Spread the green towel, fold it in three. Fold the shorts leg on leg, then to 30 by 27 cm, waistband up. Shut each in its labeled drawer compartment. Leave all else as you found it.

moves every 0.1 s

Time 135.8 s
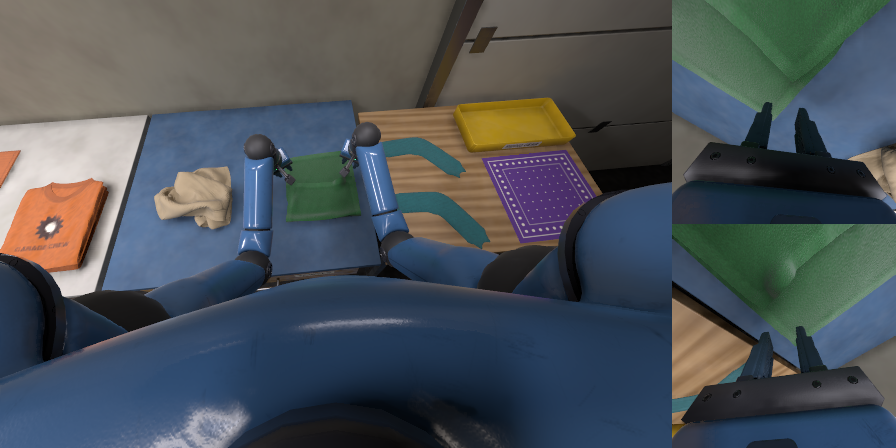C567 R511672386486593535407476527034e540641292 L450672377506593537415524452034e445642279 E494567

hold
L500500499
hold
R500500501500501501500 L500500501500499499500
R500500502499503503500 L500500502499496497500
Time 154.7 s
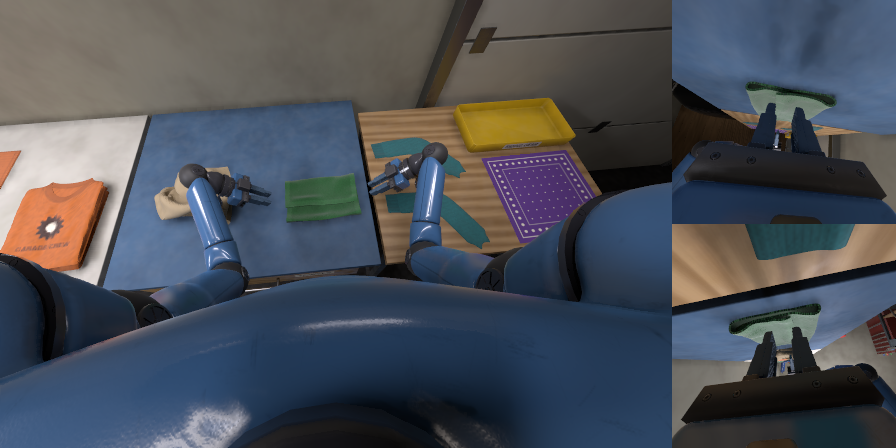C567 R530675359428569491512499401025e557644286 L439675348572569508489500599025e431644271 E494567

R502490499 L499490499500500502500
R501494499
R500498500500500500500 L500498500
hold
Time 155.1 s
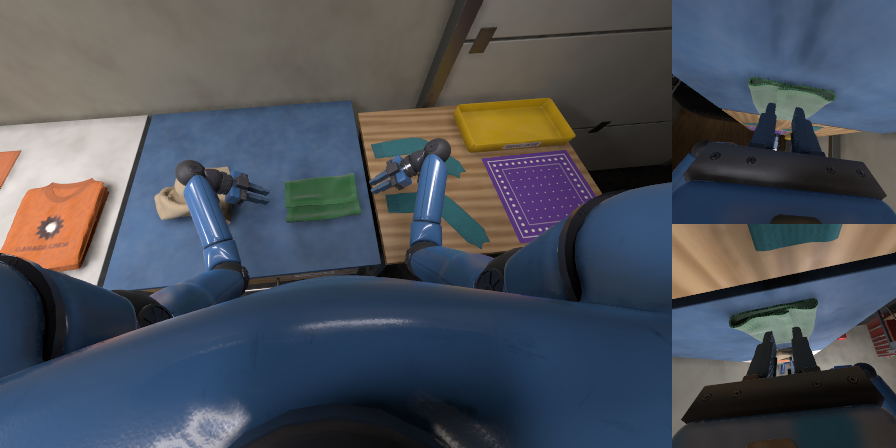C567 R531672359430570491512500401025e557644286 L438671348570571508489500599025e431644271 E494567

hold
R498500498500503498509 L502500498499496501509
R497499497499507497500 L504500497498492502500
R495499495497512496500 L507500496496489504500
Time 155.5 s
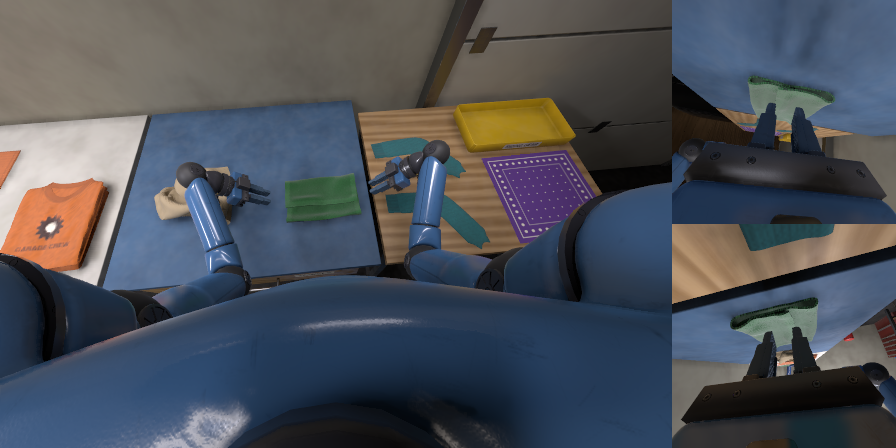C567 R530671358431573496504498400025e557644284 L440671347567573512480502598025e432645269 E494567

R494500493496515494500 L508500495495486505500
R493501493497516493500 L508500495495484506500
R493500494497516493500 L508500496495484506500
R494500495496516493500 L508501496495484505500
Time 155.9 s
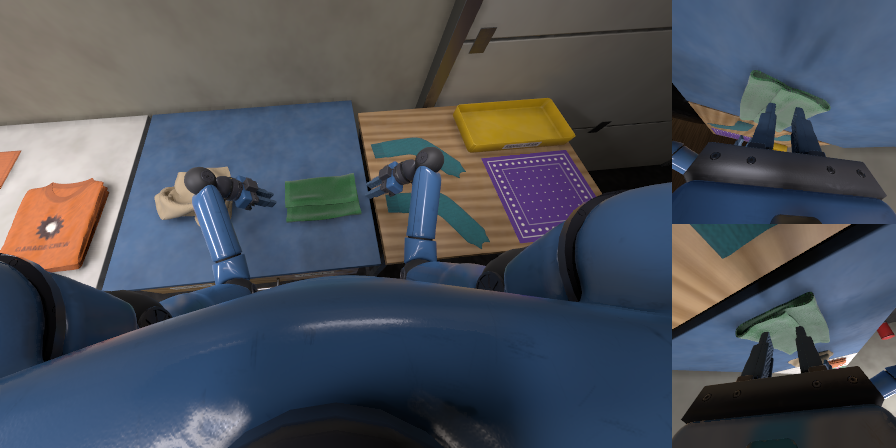C567 R527672355440580508479494402034e554647275 L443671345556580521457507590025e437647262 E494567

R494500495496516494500 L508501496495484505500
R494500495496515494500 L507501497495484506500
R494501495496515493500 L507501497495484506500
R494501496497516493500 L508500497495484506500
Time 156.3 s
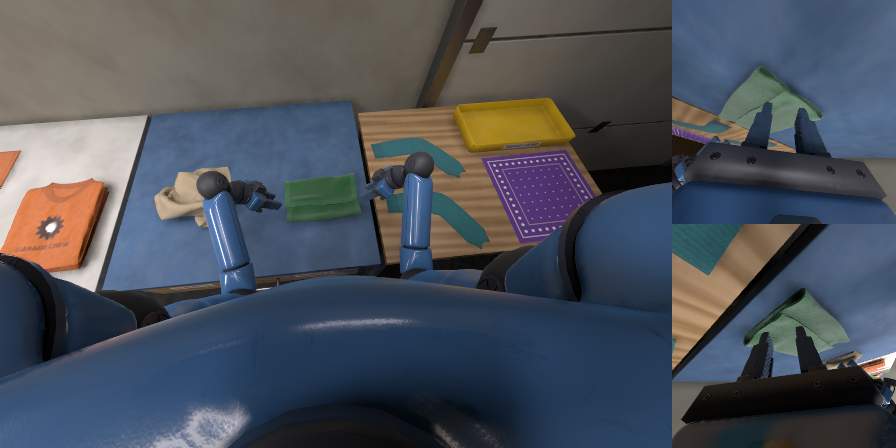C567 R524672353452586516455491411034e552648269 L447672344543586527435509576034e440648256 E494567

R494501496497516493500 L507500498495485506500
R494500497496516493500 L507501498495485505500
R494500497496516494500 L507501498495484505500
R494501497496516494500 L507501499495484506500
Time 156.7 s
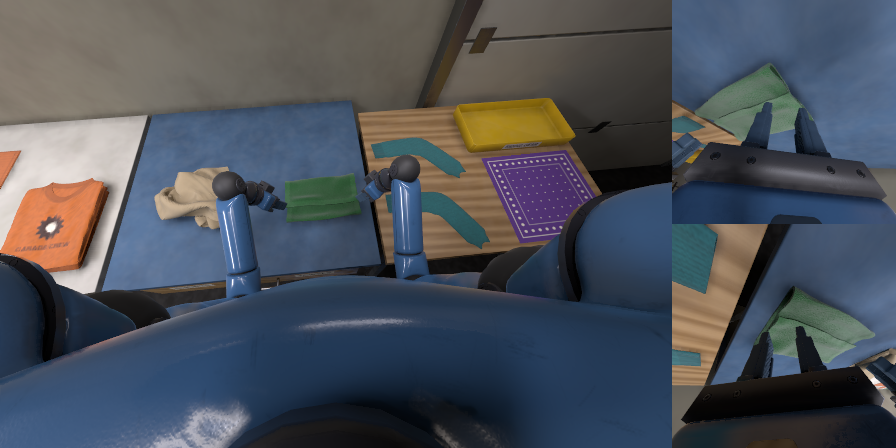C567 R521672351466592521433493426034e550649266 L450672343528592529418507557034e443649253 E494567

R495501497497516493500 L507500499495484506500
R495500497497515493500 L507500498495484505500
R494500498496515493500 L506500499495484505500
R494500499496516493500 L506500500495485506500
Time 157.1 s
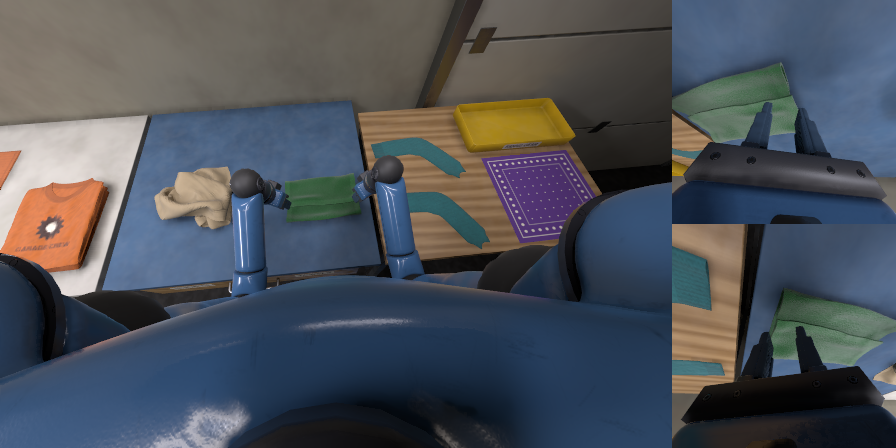C567 R519673351480595523419497442034e549649266 L452672343515595527407504537034e444649253 E494567

R494501498496516494500 L507501500494485506500
R494503498495516495500 L508503500493484504500
R492506498493516497500 L509506500493484501500
R491511499492515498500 L510510501492484500500
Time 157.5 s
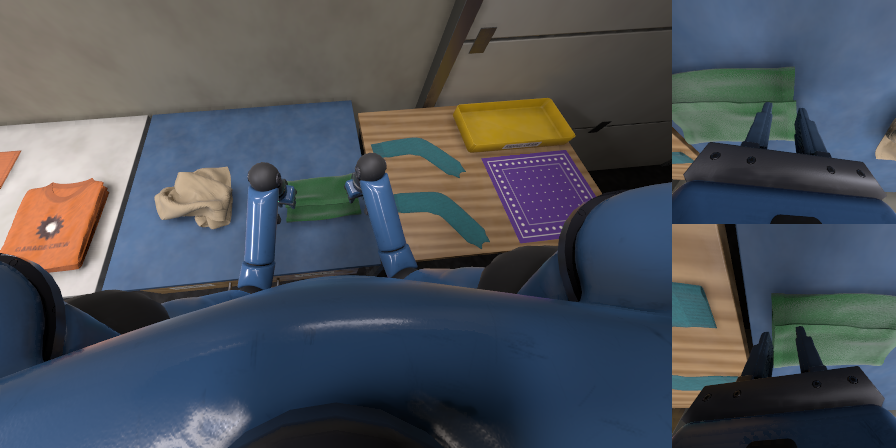C567 R516675350494598517406500467034e546648270 L457675343503598518401501510034e446648258 E494567

R492515499492515498500 L509515501492485501500
R494516499493515498500 L507517500492485501500
R496517499494514498500 L504518499493486500500
R498519499496508499500 L502518500
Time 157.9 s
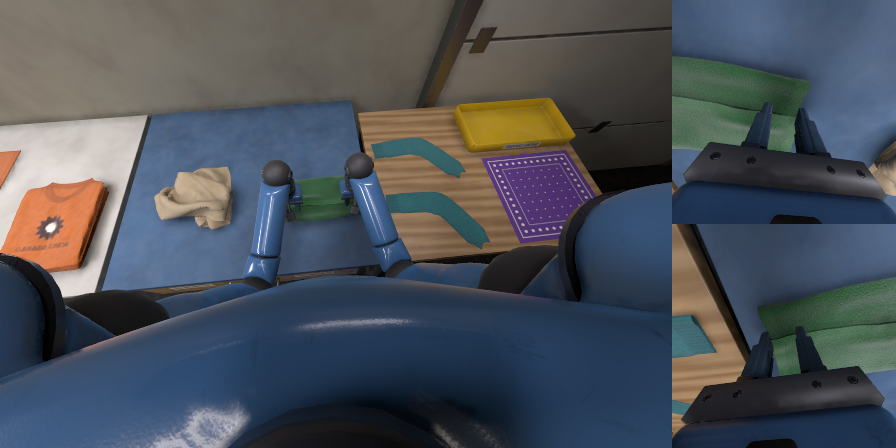C567 R513682349500600508401501488034e543647274 L459682343499600507401500489034e447647263 E494567

R499520499 L501519500499498500500
R500517499 L500517499
R500512499 L500513499
R501506500
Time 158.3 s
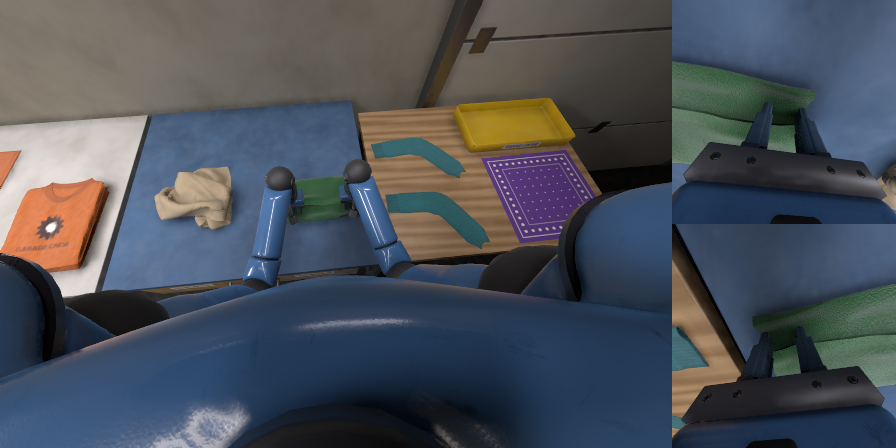C567 R513689349500600507401500488034e544647273 L459689343499600507401500488034e447647262 E494567

R500502500 L500501500
R500501500 L500501500
hold
R500501500500500500496 L500501500500500500496
R499501500 L501501500
R498501500500500500490 L502500500500500500490
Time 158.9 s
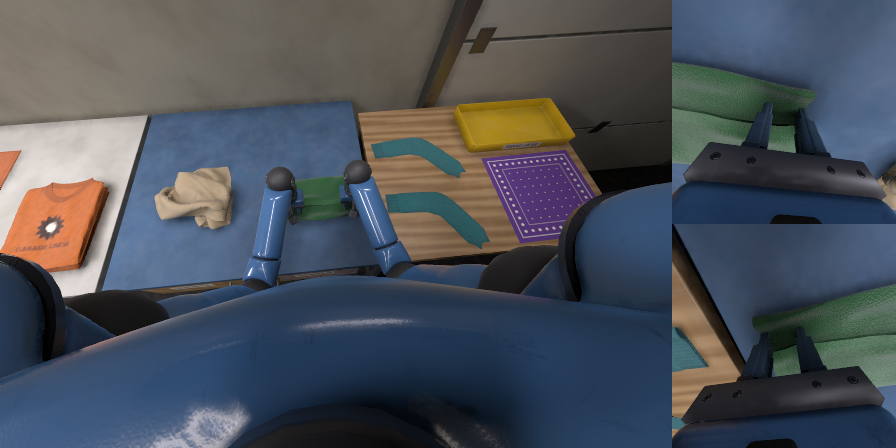C567 R513689349499600507401500488031e544647273 L459689343499600507401500488030e447647262 E494567

R498501500 L503500501
R498501500500500500497 L502501501500500500497
R498500500 L502501501
R498500500500500500496 L502500500500500499496
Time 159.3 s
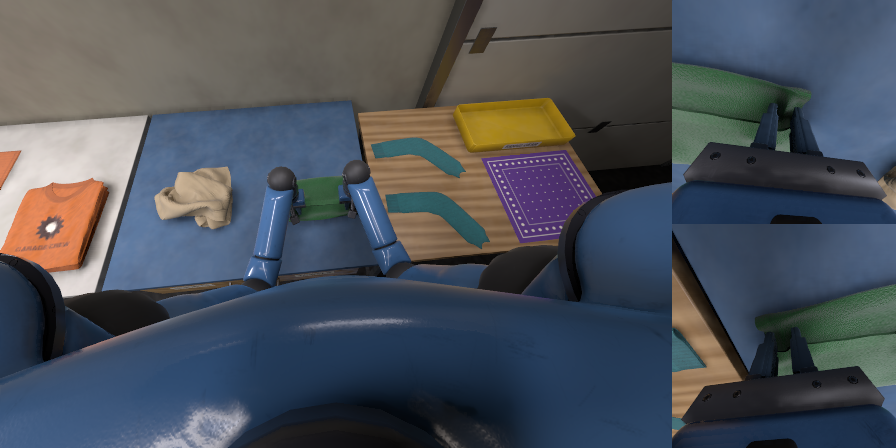C567 R512689349499600507401500488021e543647273 L460689343499600507401500488021e448647262 E494567

R497501500 L503500500
R498501500500500500495 L502501500500500500496
R498501500 L502501501
R498501500500500500493 L502500501500500500493
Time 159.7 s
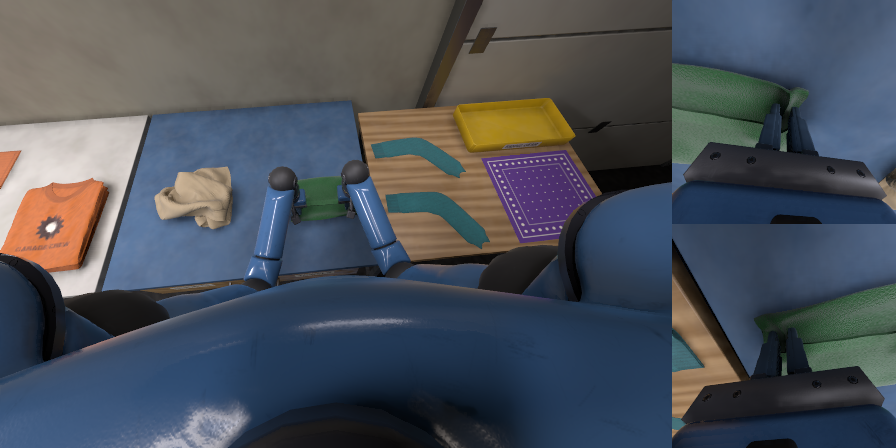C567 R511689349499600508401500489013e543647273 L462689343499600507401500488014e448647262 E494567

R497501499500499500493 L503500501500500500493
R496501499 L504501501500500500495
L503501500500500500495
hold
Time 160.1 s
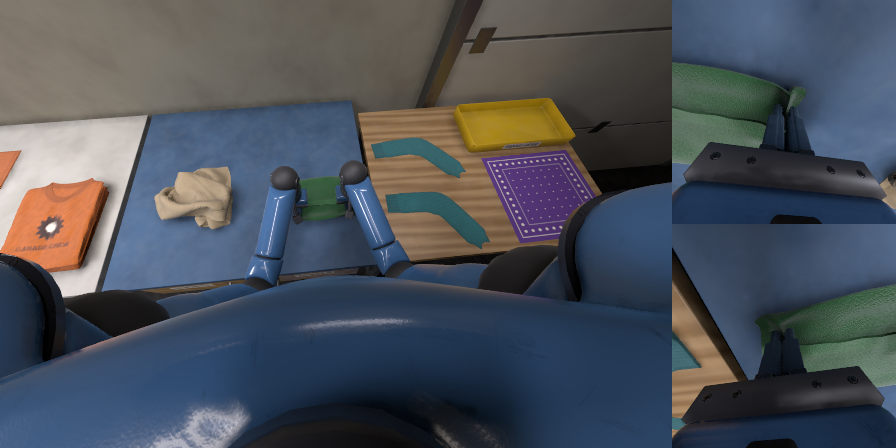C567 R510689349499600508401500488006e543647273 L463689343499600507401500488009e448647262 E494567

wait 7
L500501500500500500510
hold
hold
hold
hold
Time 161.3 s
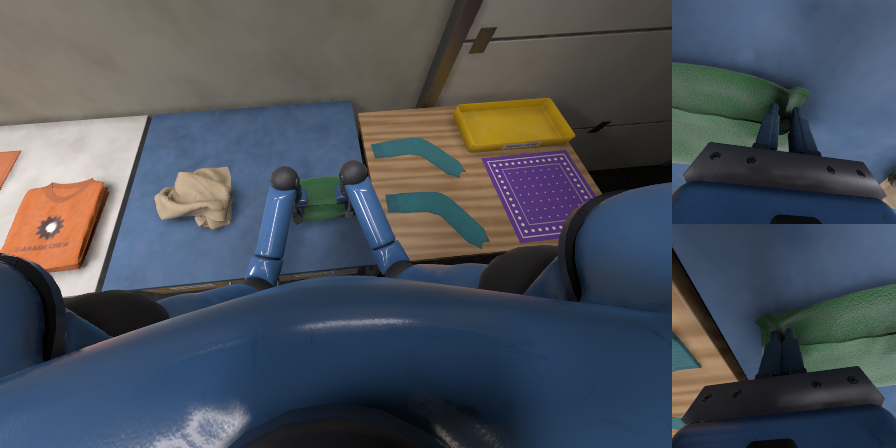C567 R510689349499600508401500488006e543647273 L463689343499600507401500488019e448647262 E494567

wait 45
L500500500
L500498500
L500497500500500500497
L500497500500500500509
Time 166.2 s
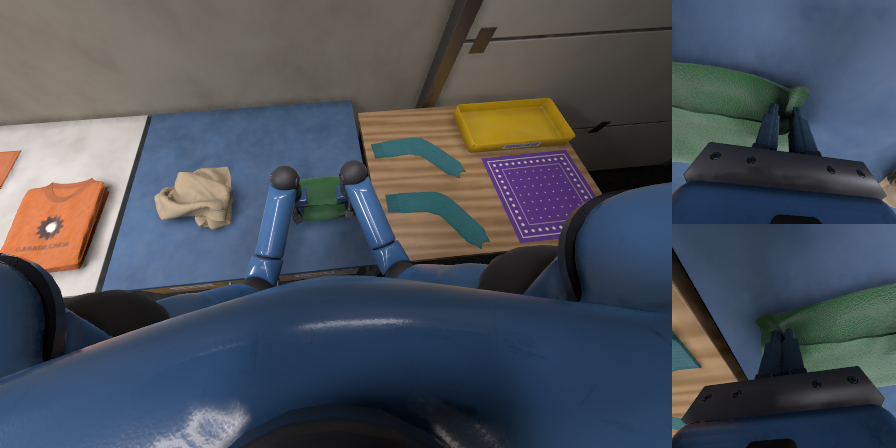C567 R510689349499600508401500488006e543647273 L463688343499600507401500488019e448647262 E494567

hold
L500499500
L500499500500500500492
L500499500500500500492
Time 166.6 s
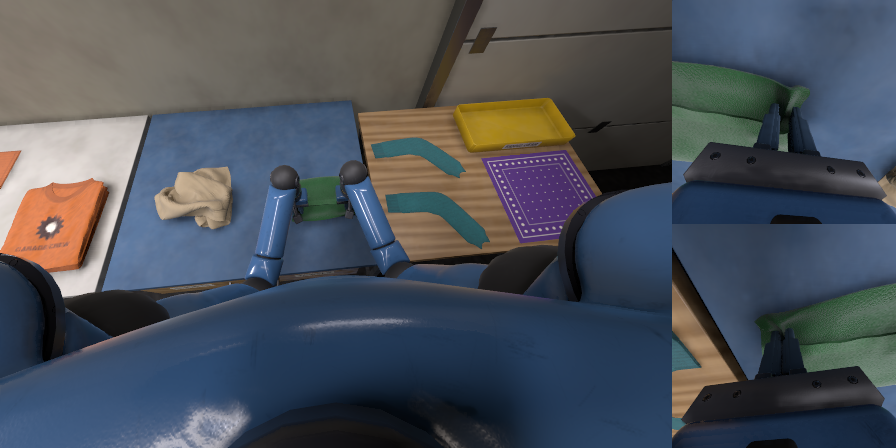C567 R510689349499600508401500488006e543647273 L463688343499600507401500488017e448647263 E494567

L500500500500500500491
L500500500500500500491
L500500500500500500493
L500500500500500500495
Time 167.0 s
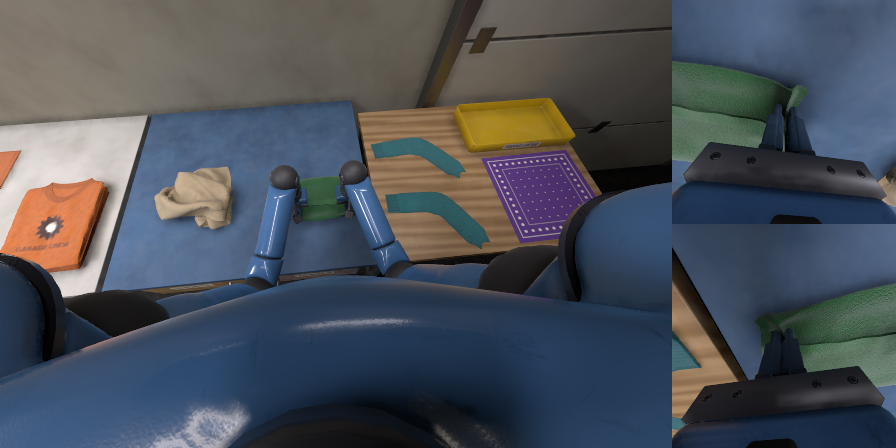C567 R510689349499600508401500488006e543647273 L463688343499600507401500488010e448647263 E494567

L500500500500500500495
hold
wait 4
R500499500 L499499500
R500497500 L499497500501500500500
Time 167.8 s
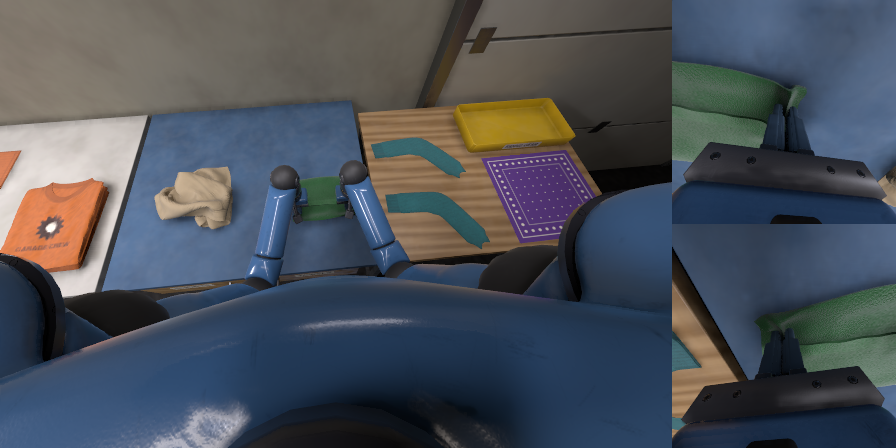C567 R510689349499600508401500488006e543647273 L463688343499600507401500488008e448647263 E494567

R499495500501500500490 L500496500502500500500
R500493499503501501500 L501495499502501500500
R500492498 L500495498502501500500
R500493497502500500500 L500495497503500501500
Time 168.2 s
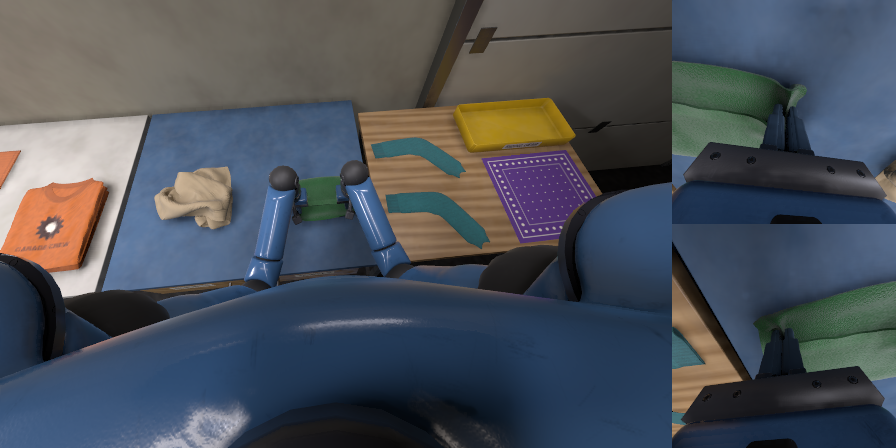C567 R510686348499599510401500489005e543647272 L463686343499599510401500489008e448648261 E494567

R500494497503500500500 L500496498503500501500
R501496497 L500497497502500500500
R501497497503500501500 L500497497503500500500
R500497496504500501500 L501497496504500500500
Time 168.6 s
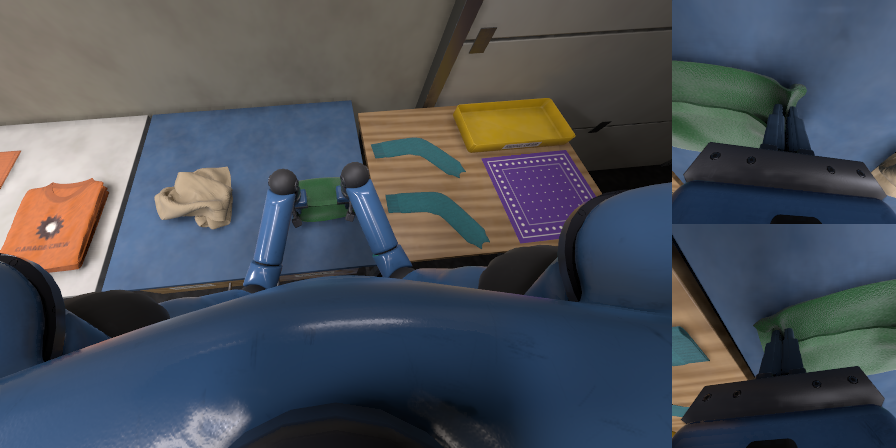C567 R510685347498599513401500489005e544648269 L463684342499599514401500489008e447648258 E494567

R500497495504500500500 L501498495504500500500
R501498494503500500500 L500498494503500501500
R500499495502500501500 L500498495502500501500
R500500497502500501500 L501500496502500500500
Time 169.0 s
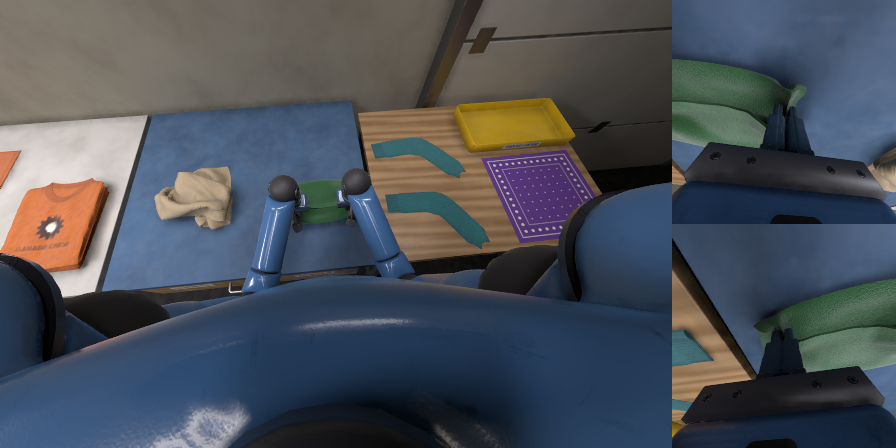C567 R510684345498598519401500489005e546649265 L463683340498598519401500489008e447649254 E494567

R500500498
hold
hold
hold
hold
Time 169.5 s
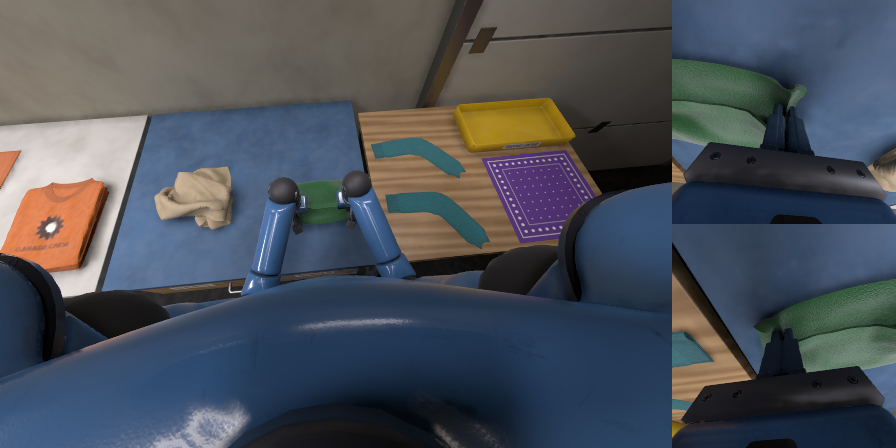C567 R510684344497598520401500489005e547649264 L463684339498598520401500489008e447649252 E494567

R500493502503500500500 L500493501503500500500
R500485503506500500500 L500485503506500501500
R500477505509500501500 L499477505509500502500
R499471507512500501500 L499471507512500501500
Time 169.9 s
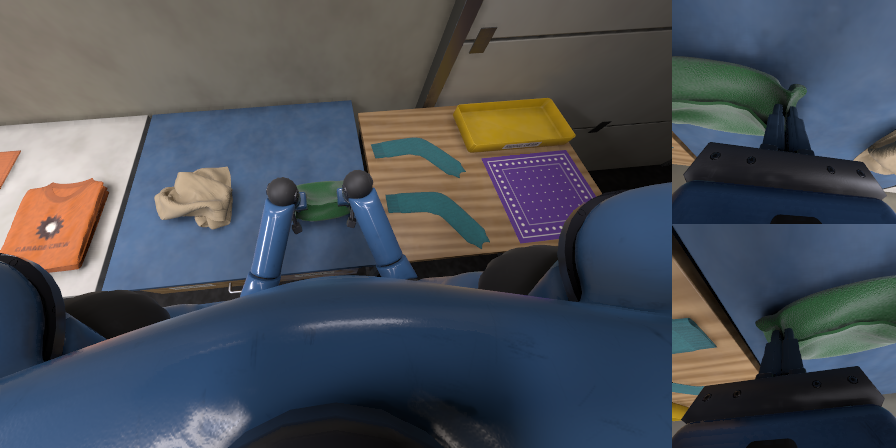C567 R510676346496595530401500489005e547649263 L463676341496595531401500489008e446649251 E494567

R499469509513500501500 L499469509513500501500
R498470510513500502500 L499470511513500502500
R499471512513500502500 L499471511513500502500
R499471512513500501500 L499471512512500501500
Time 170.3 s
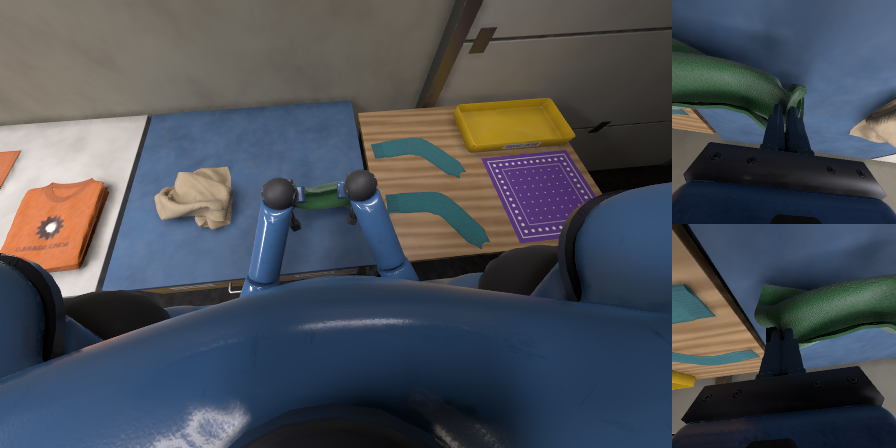C567 R510663351494587549401500489005e548649261 L462662345494587549401500489008e446649249 E494567

R498471512511500501500 L499472512511500501500
R498472513510500501500 L499472512510500502500
R498473514509500501500 L499473513509500501500
R499474514507500501500 L498473515507500501500
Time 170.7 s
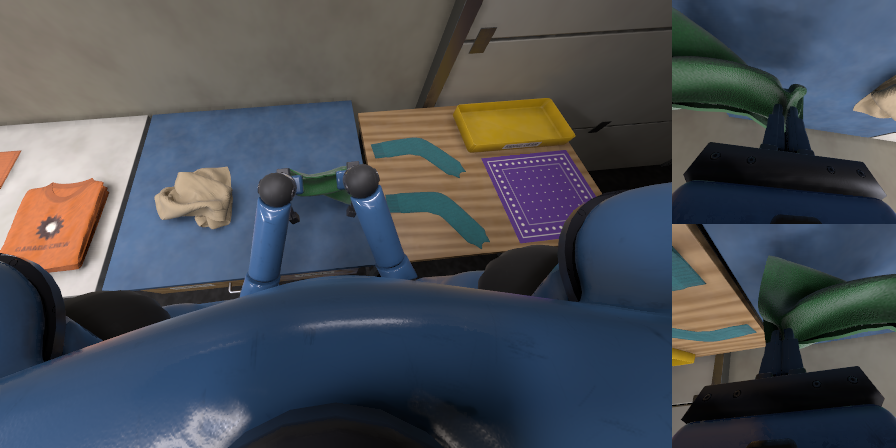C567 R509652356493580560401500489005e546649264 L462652350493580560401500489008e447649251 E494567

R499474516506500501500 L498474517506500501500
R498474518506500500500 L498475518506500500500
R497475519506500500500 L498475518506500500500
R497475520506500501500 L498475519506500501500
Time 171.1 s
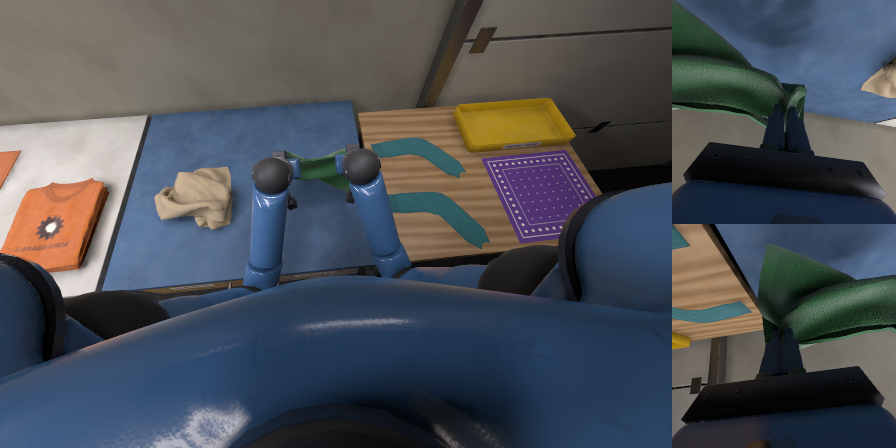C567 R508639365493573568401500489005e542648271 L461639359492573568401500489008e449648259 E494567

R498476520506500501500 L498475521506500501500
R498476521506500501500 L498476521506499501500
R498476521507500501500 L498476521507499501500
R498476521507500501500 L498477522507500500500
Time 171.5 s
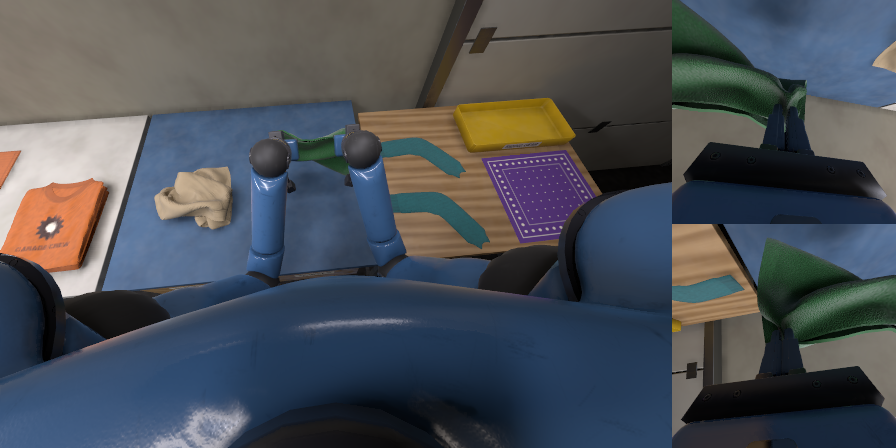C567 R507629373492567574401500489005e539645279 L460629368491567574401499488008e451645269 E494567

R498477521506500500500 L497477522506501500500
R497478522506499500500 L497477521506500501500
R497478522506499501500 L497478521506500501500
R498479521505500501500 L498479521505500501500
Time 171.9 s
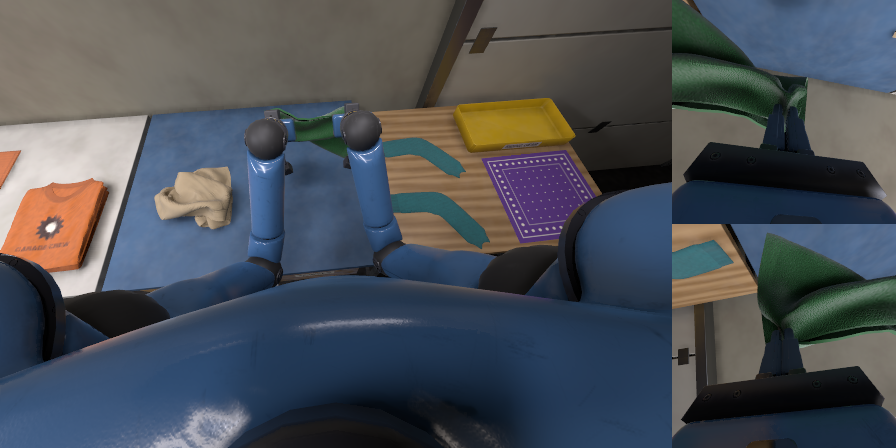C567 R506618384491560580401500488005e535642287 L459618379490560580401500488008e452642277 E494567

R498479521505500501500 L498479522505500500500
R497479522505500501500 L498480522505500500500
R497480523505500500500 L498480522505500501500
R498480523505500500500 L497480523505500501500
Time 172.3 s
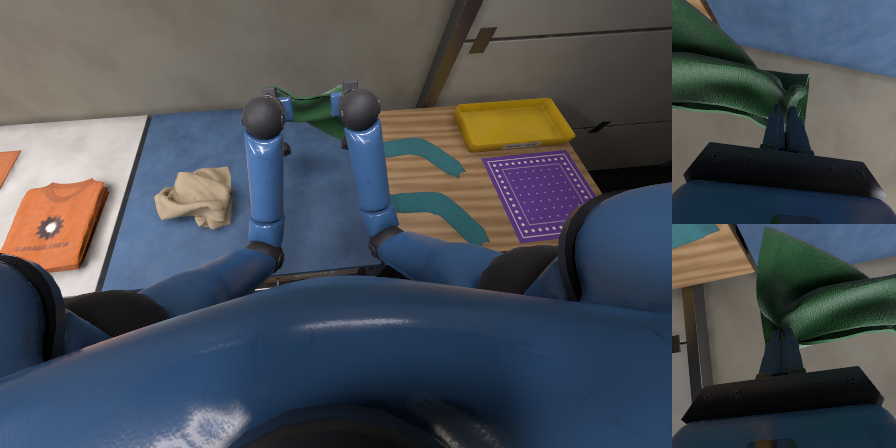C567 R504610395491554584401501488005e532638296 L458609389490554584401500488008e453638286 E494567

R498481524505500501500 L497480524505500500500
R497481524505500501500 L498481525506500500500
R497481524506500501500 L498482524505500501500
R497482524505500501500 L497482523505500501500
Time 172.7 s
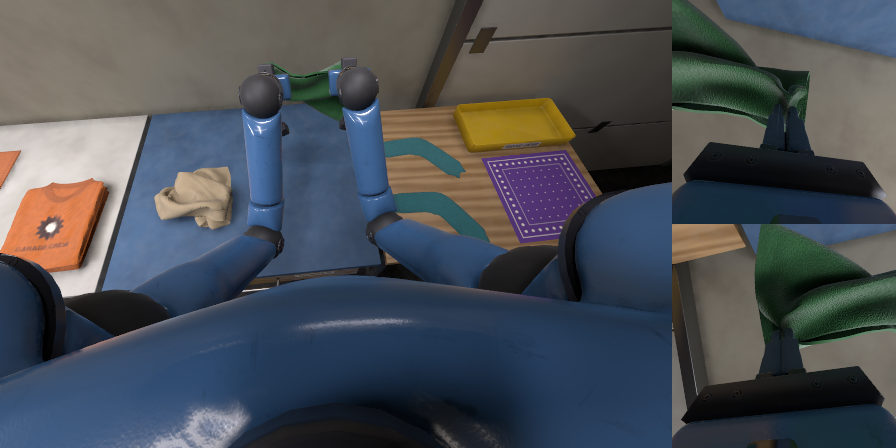C567 R503601406490547588401500489005e530633303 L456601400489547588401500488008e453633294 E494567

R498486519504500500500 L497485519504500500500
R499490513503500500500 L498490514503500500500
R499495507 L500495507
hold
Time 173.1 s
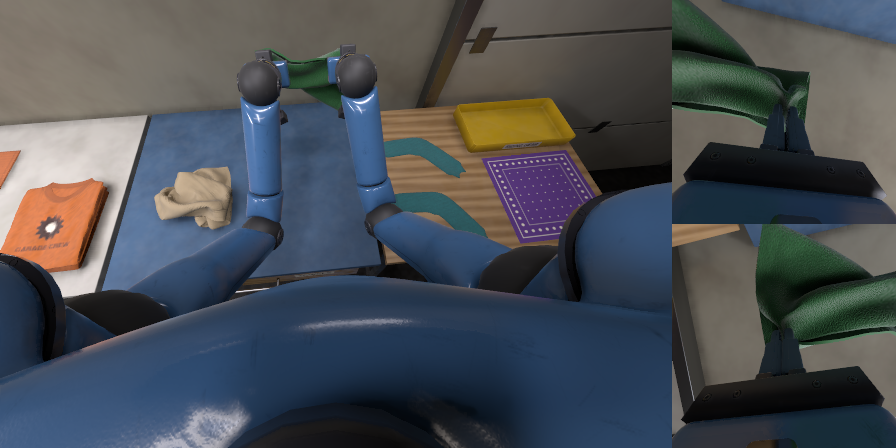C567 R502598411490544589401500489005e530629307 L456598405489544589401500488008e453630298 E494567

hold
hold
R500499499
hold
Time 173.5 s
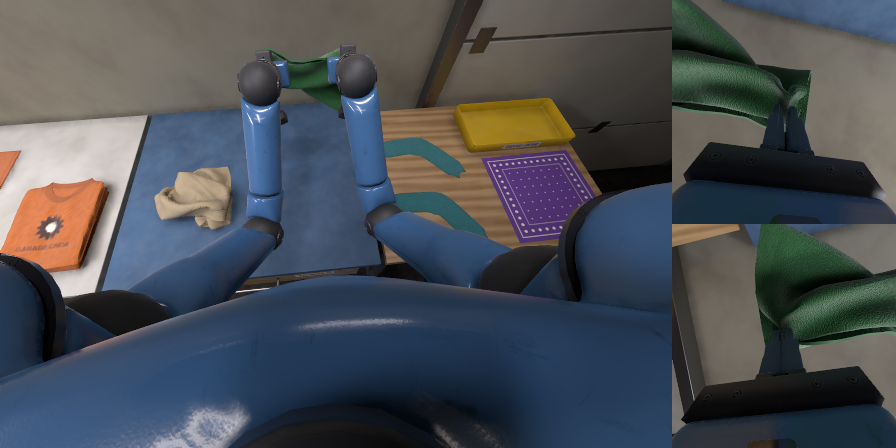C567 R502598411490544589401500489005e529629307 L456598405489544589401500488008e453630298 E494567

hold
hold
hold
hold
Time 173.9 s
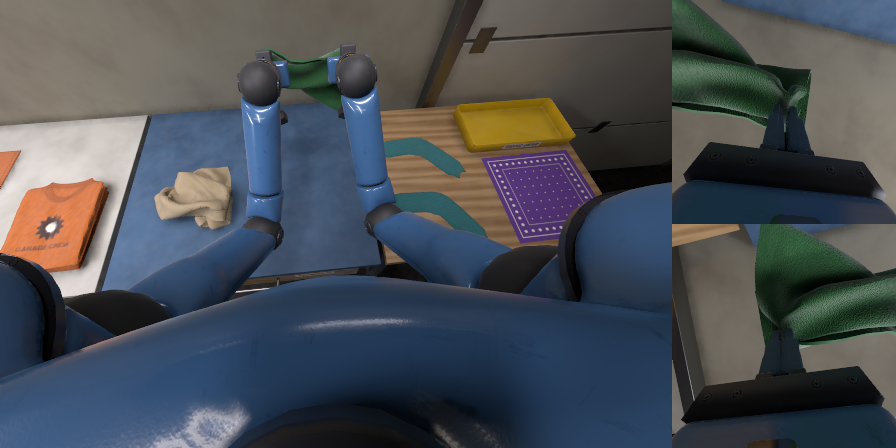C567 R502598411490544589401500489005e529629307 L456598405489544589401500488008e453630298 E494567

hold
hold
hold
hold
R500508499499500500500 L500507499499500500500
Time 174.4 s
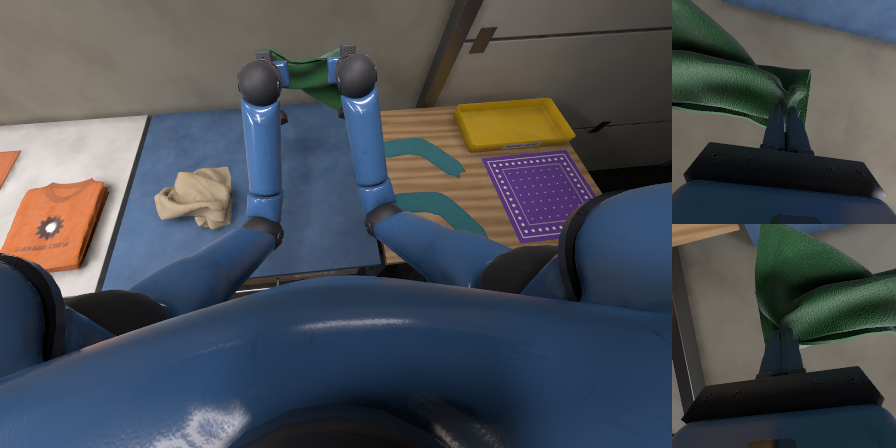C567 R502598411490544589401500489005e529629307 L456598405489544589401500488008e453630298 E494567

R500518499498499500500 L500517499498500500500
R500527499496499500500 L500527499496500500500
R500533499495500500500 L500533498495500499500
R501536498495500499500 L500536498495500499500
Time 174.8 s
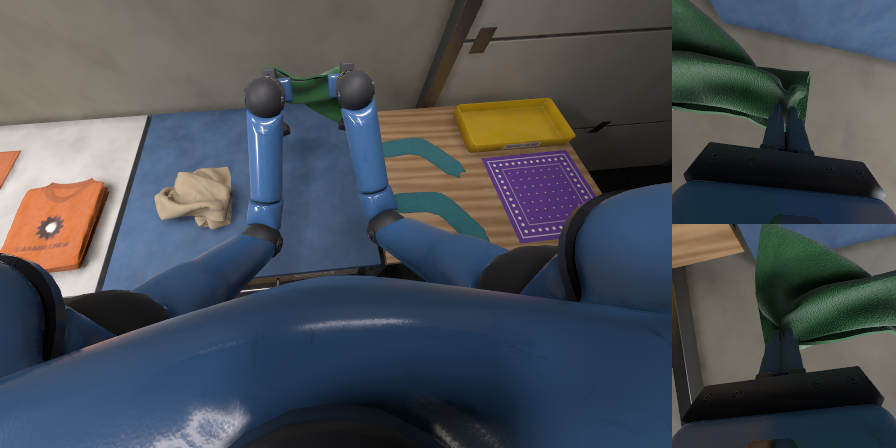C567 R502611411490550586401500488005e531632304 L456611405490550586401500488008e452633294 E494567

R501535497495500499500 L499535498495500499500
R500533496494500500500 L499534497494500499500
R500532496494500500500 L500532496494500500500
R501532496494500499500 L500532496494500500500
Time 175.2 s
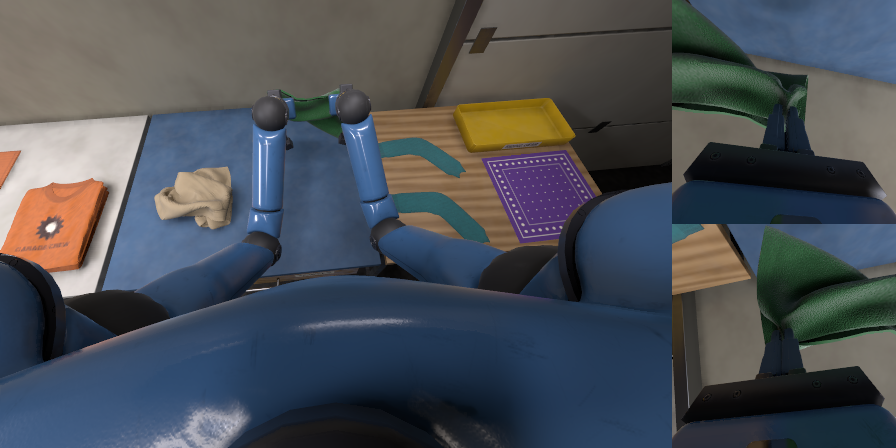C567 R503625409490557582401500488005e533636300 L456625404490557582401500488008e451636290 E494567

R501530496494499499500 L501530496495500499500
R501529494494499500500 L501529494494500499500
R501528491493500500500 L501528491493500499500
R501527486492500499500 L501527486492500499500
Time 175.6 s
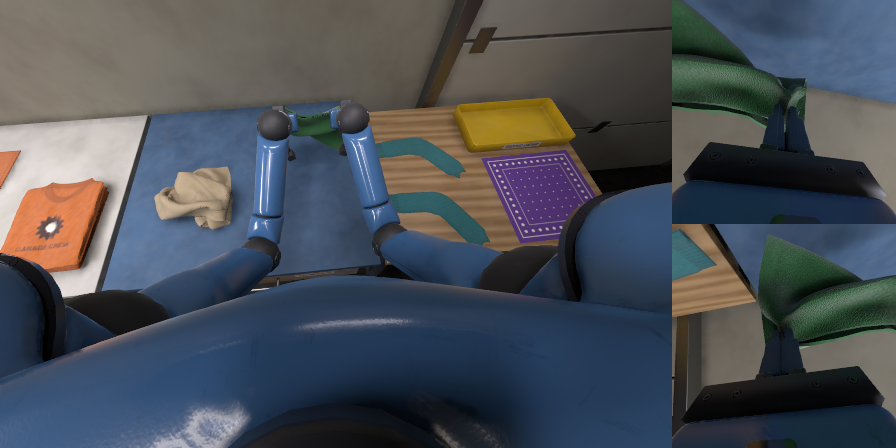C567 R503640406491566575401500488005e535638296 L456640400491566575401500488008e451638286 E494567

R502526481491500499500 L502526481491501499500
R503525476491500499500 L502525476491501499500
R503524473492500499500 L503524473492500499500
R503524470492500499500 L504523471492500499500
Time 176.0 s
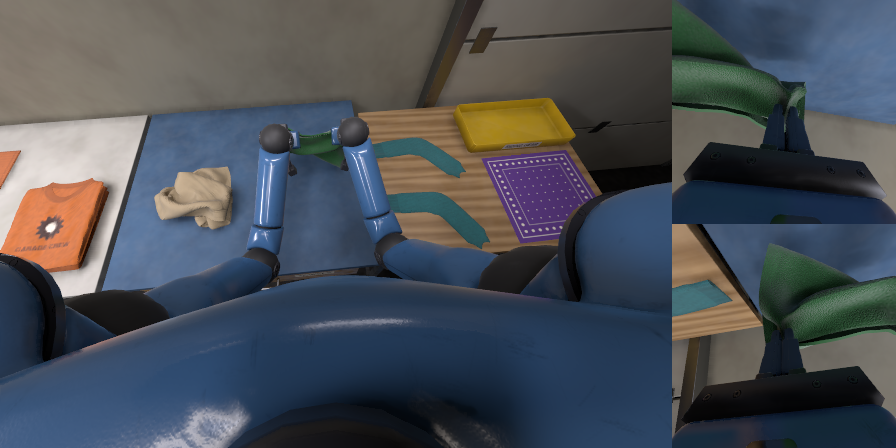C567 R504650397492574567401500488005e537641291 L457650391493574567401500489008e450641280 E494567

R503523469492500499500 L503523469491500499500
R503523469491500499500 L503524468491500499500
R504523469491500499500 L503523469492500500500
R504523471491500499500 L503522471491500500500
